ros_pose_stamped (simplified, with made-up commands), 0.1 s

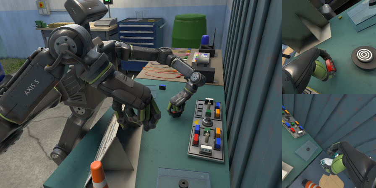R 405 -418 382, 0 0 -100, 96 26 0, 35, tips 15 22 124, 24 72 125, 7 72 125, -10 40 66, -22 39 60. L 418 163 35, 0 -1 -100, 87 50 0, 39, tips 15 -20 124, 23 -74 125, 6 -74 125, -10 -41 57, -21 -41 52. Base. Camera 543 -759 660, -30 83 -48, 95 31 -5
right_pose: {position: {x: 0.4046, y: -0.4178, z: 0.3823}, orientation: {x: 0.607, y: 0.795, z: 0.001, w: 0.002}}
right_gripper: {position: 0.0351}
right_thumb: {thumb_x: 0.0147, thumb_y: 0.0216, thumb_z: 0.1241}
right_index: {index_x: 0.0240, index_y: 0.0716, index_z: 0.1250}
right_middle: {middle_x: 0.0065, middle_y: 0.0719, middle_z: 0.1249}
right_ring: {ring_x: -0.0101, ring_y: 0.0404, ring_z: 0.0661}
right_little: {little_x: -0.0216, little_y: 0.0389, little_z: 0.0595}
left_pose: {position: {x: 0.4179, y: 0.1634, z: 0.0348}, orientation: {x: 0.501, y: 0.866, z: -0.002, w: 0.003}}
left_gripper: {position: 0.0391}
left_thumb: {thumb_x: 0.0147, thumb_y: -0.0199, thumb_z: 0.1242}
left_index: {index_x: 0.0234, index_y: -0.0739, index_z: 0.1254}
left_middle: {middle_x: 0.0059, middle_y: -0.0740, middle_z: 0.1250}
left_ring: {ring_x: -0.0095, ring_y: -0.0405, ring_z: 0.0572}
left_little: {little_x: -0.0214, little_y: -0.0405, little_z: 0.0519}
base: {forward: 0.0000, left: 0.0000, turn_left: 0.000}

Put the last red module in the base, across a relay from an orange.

right_pose: {position: {x: 0.4047, y: -0.4179, z: 0.3822}, orientation: {x: 0.607, y: 0.795, z: 0.001, w: 0.003}}
right_gripper: {position: 0.0357}
right_thumb: {thumb_x: 0.0149, thumb_y: 0.0207, thumb_z: 0.1242}
right_index: {index_x: 0.0239, index_y: 0.0712, index_z: 0.1249}
right_middle: {middle_x: 0.0065, middle_y: 0.0718, middle_z: 0.1249}
right_ring: {ring_x: -0.0101, ring_y: 0.0407, ring_z: 0.0659}
right_little: {little_x: -0.0214, little_y: 0.0388, little_z: 0.0596}
left_pose: {position: {x: 0.4477, y: 0.1741, z: 0.0498}, orientation: {x: 0.390, y: 0.921, z: -0.002, w: 0.002}}
left_gripper: {position: 0.0244}
left_thumb: {thumb_x: 0.0161, thumb_y: -0.0405, thumb_z: 0.1198}
left_index: {index_x: 0.0225, index_y: -0.0631, index_z: 0.1235}
left_middle: {middle_x: 0.0054, middle_y: -0.0642, middle_z: 0.1226}
left_ring: {ring_x: -0.0100, ring_y: -0.0419, ring_z: 0.0561}
left_little: {little_x: -0.0212, little_y: -0.0409, little_z: 0.0511}
base: {forward: 0.0001, left: 0.0001, turn_left: 0.000}
